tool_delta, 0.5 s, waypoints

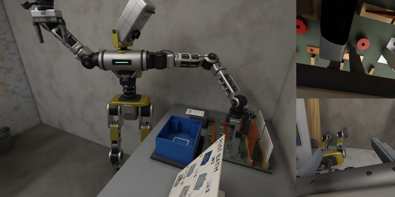R -436 36 784, 0 100 0, -99 0 12, 110. L 471 567 775, 0 100 1, -43 0 -90, 18. Base. Camera 601, -1 39 92, 100 2 0

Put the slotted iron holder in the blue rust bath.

R500500500 L500514399500500500514 B500500500
